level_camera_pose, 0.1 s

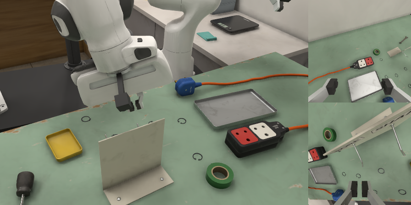R -26 395 520, 33 94 -8, -94 32 -8, 8. L 344 209 674, 1 67 -74, -99 -8 -9, 80. Camera 1362, 3 60 80, 100 -5 0
R494599380533594492406532492008 L586552419501567426401492491080

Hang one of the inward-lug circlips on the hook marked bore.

R496603385532594490407530476009
